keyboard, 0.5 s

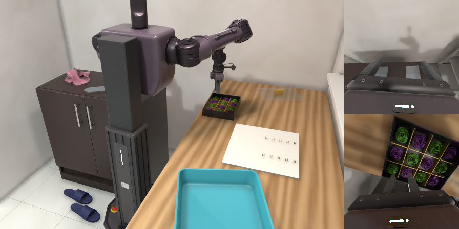R 260 714 1603, 0 100 0, 3 0 -100, 33. L -205 576 1887, 19 66 73, 90 18 -40, 110. Base. Camera 809, -1 48 88, 100 2 0

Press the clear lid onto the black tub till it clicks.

R> d18 s28 e3 B 2 -1 3.4
